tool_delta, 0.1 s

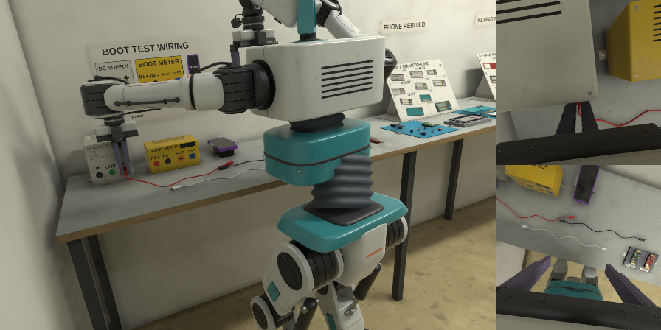R 21 125 1095, 0 100 0, 85 0 53, 128. L -454 374 1067, 0 100 0, 91 0 41, 11. Base. Camera 424, -3 34 94, 100 8 0

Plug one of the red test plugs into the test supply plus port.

R500500500 L501500500501500500489 B500500500
